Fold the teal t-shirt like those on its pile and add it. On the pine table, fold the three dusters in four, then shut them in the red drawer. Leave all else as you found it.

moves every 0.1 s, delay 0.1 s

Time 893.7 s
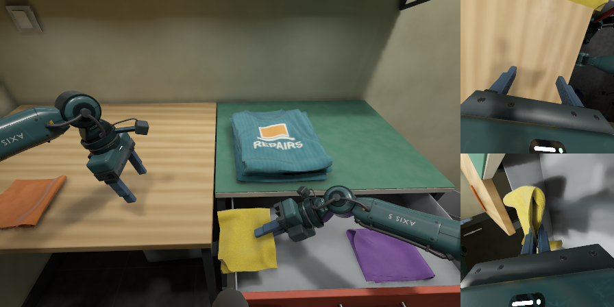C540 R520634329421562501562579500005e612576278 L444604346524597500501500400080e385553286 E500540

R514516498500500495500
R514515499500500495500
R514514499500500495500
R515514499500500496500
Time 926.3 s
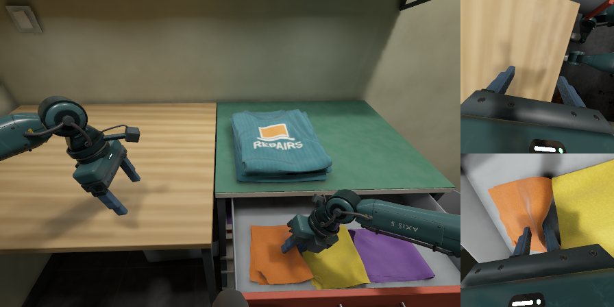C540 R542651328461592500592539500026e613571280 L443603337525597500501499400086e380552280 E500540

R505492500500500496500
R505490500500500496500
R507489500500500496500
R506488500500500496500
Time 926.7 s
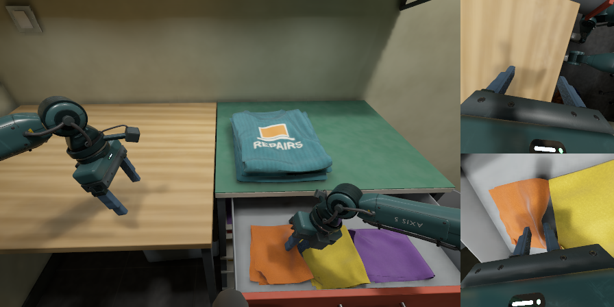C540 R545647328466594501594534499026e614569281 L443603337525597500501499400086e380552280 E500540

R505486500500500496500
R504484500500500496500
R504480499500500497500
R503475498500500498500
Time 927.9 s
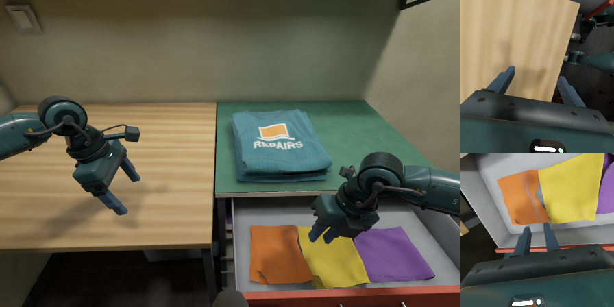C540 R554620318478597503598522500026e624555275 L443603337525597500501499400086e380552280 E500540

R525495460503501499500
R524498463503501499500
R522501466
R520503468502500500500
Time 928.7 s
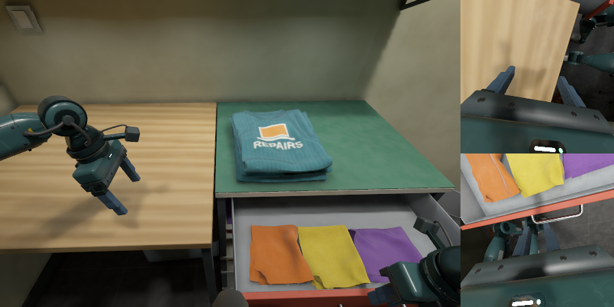C540 R573621287480597512598520499026e636541236 L443603337525597500501499400086e380552280 E500540

R514510480
R509507488501500500500
R504504495
hold
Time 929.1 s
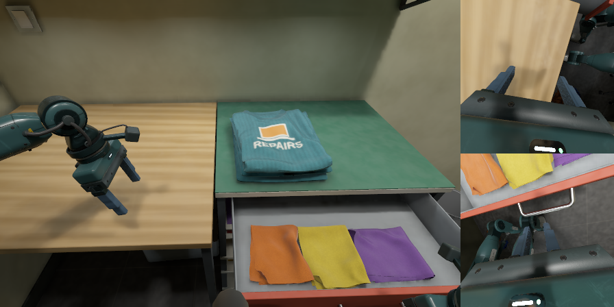C540 R578625279480597514598520500026e635535226 L443603337525597500501499400086e380552280 E500540

hold
R501504499
R502509497
R503517494
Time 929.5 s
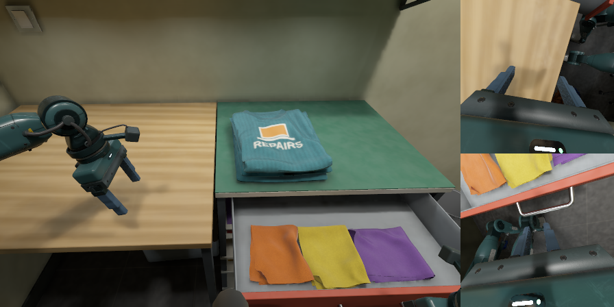C540 R578626279480597514598520500026e635534226 L443603337525597500501499400086e380552280 E500540

R504523493501501500500
R504525494
R503524496
R502525498501500500500
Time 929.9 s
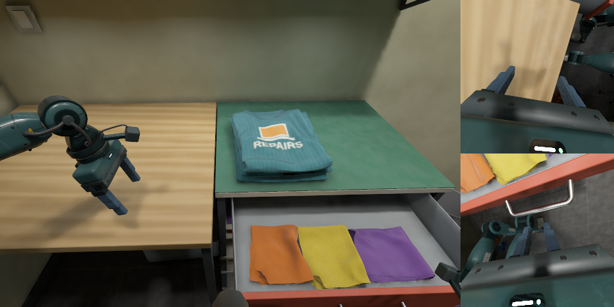C540 R580636277480597515598520499026e635537229 L443603337525597500501499400086e380552280 E500540

R502525500
R501522500501500500500
R501518500
R500511502502500500500
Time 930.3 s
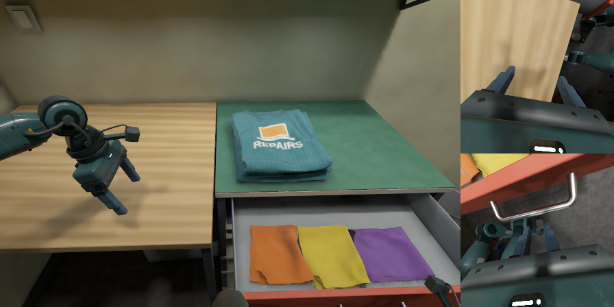C540 R580646276480596517598521500026e636542235 L443603337525597500501499400086e380552280 E500540

R500505504502501500500
R500501509503501500500
R500500515503501500500
R500500518503501500500
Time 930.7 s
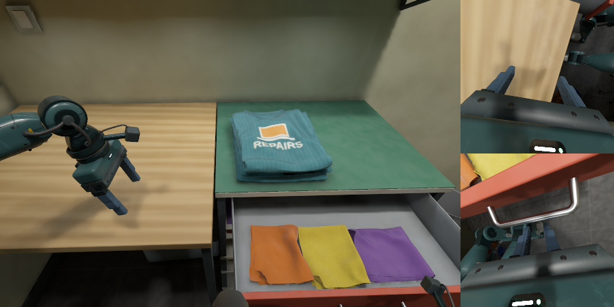C540 R581648279480596520598521499026e636544237 L443603337525597500501499400086e380552280 E500540

R500500519504501500500
R499500522506501500500
R499500524506501500500
R499500525506501500500
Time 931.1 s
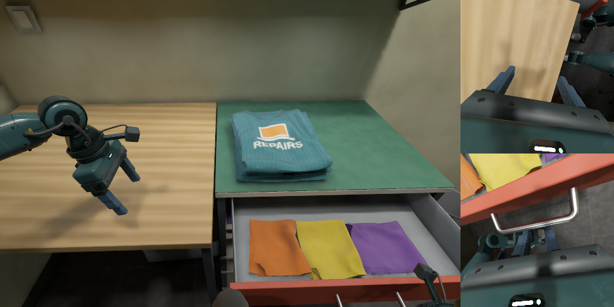C540 R580649288480594527598521499026e635546240 L443603337525597500501499400086e380552280 E500540

R500500525506501500500
R499500525506501500500
R499500525506501500500e498505512
R499500526506502500500e497505515
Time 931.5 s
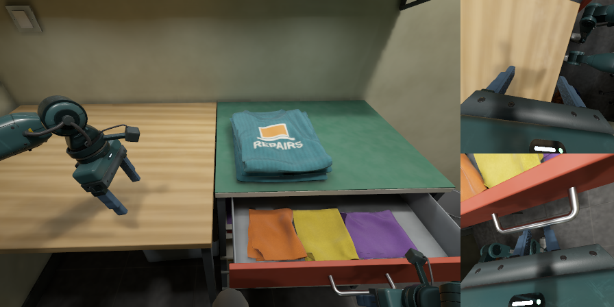C540 R580649298481592535598521500026e635549244 L443603337525597500501499400086e380552280 E500540

R500500525506502500500e497506512 L500501500
R500500523505501500500
R500500523505501500500
R500500524506501500500
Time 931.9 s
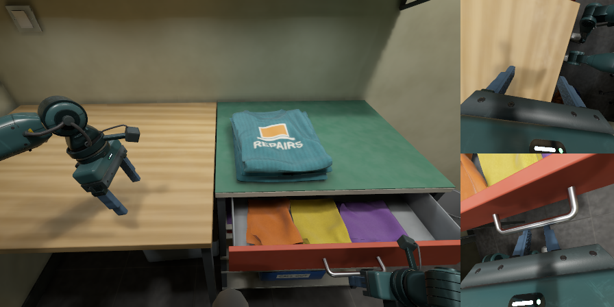C540 R580649309481588543598521499026e634552249 L443603337525597500501499400086e380552280 E500540

R500500524506501500500
R500501523506502500500
R500501523505502500500
R500500523505501500500
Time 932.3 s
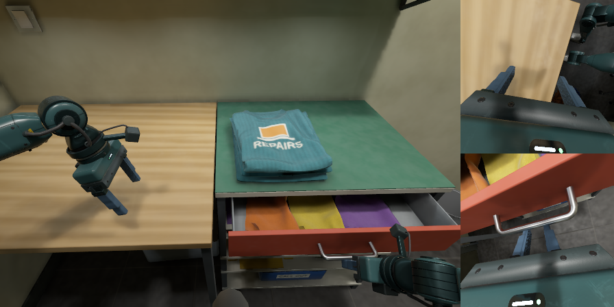C540 R580649319482584551598521499026e632555253 L443603337525597500501499400086e380552280 E500540

R499500524505501500500
R499500524504501500500
R499500523504501500500e495512505
R499500523505501500500e495514503
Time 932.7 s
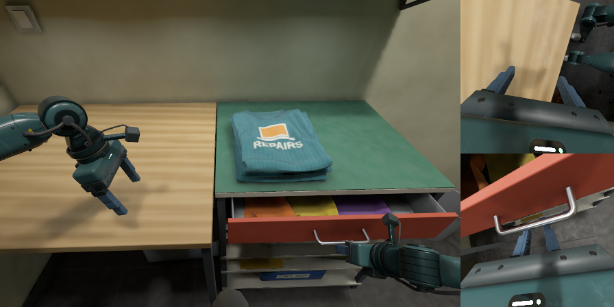C540 R580650330483581557598521499026e630559257 L443603337525597500501499400086e380552280 E500540

R499500523504501500500e495513504
R499500523504501500500e495513503
R499500522504501500500e494513504
R499499521504501500500
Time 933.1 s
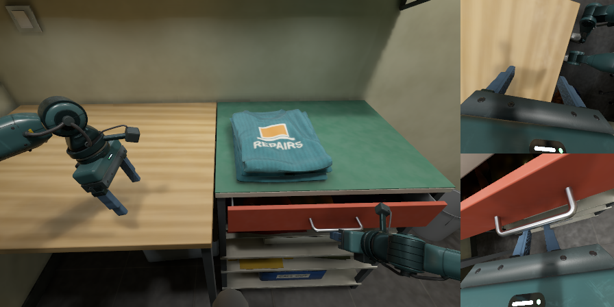C540 R580650340484577562598521499026e628565259 L443603337525597500501499400086e380552280 E500540

R499499521503501500500
R499499520502500500500e494509506
R499499519502500500500
R499499517502501501500
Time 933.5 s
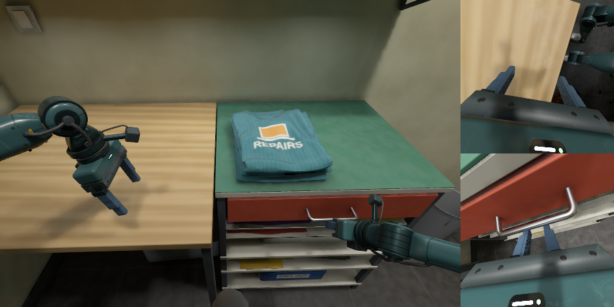C540 R580650349485574565598520500026e625569262 L443603337525597500501499400086e380552280 E500540

R500499516
R500499513501500500500
R500499508
R500499503501500500500
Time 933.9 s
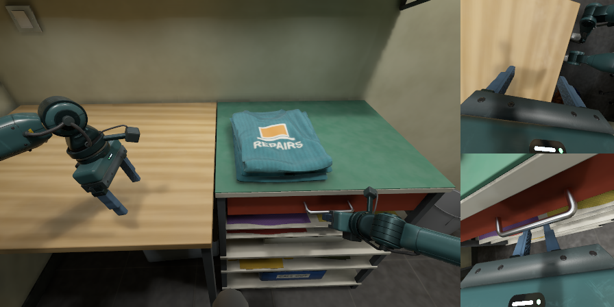C540 R579650355485573566598521499026e623571265 L443603337525597500501499400086e380552280 E500540

hold
hold
R500499501
R500499502
R500499504
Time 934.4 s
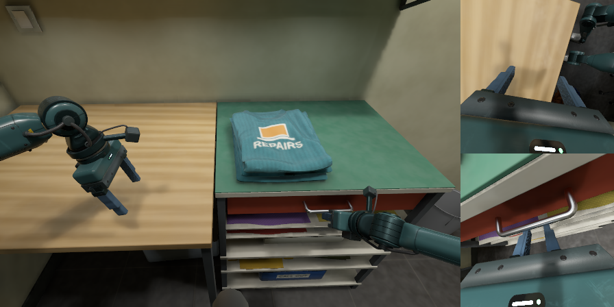C540 R579650355485573567598521500026e622571266 L443603337525597500501499400086e380552280 E500540

R500498506
R500498507
R500498507
R500498507
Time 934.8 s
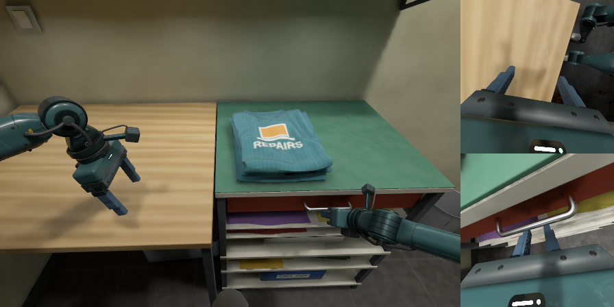C540 R579650357485573566598521500026e622572267 L443603337525597500501499400086e380552280 E500540

R500498507
R500498507
R500498507
R500498505
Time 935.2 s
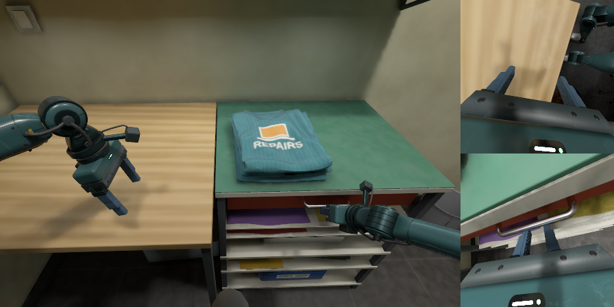C540 R579650360485573566598521500026e621572269 L443603337525597500501499400086e380552280 E500540

R500498503
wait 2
R501498501
hold
R500498502
